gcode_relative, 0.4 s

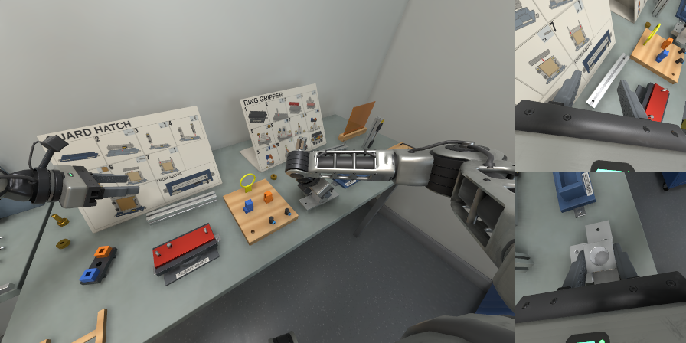R 457 -340 53, 13 -63 -77, -98 -21 0, 40. L 514 229 168, 48 -63 -61, -79 -61 0, 58. Base. Head -15 41. Camera 122 -21 489, 73 -19 -66, -25 -97 0

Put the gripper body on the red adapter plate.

T1 G91 G1 X-80.2 Y-15.3 Z22.2 A7.2 B1.4 C-19.2 S29.4
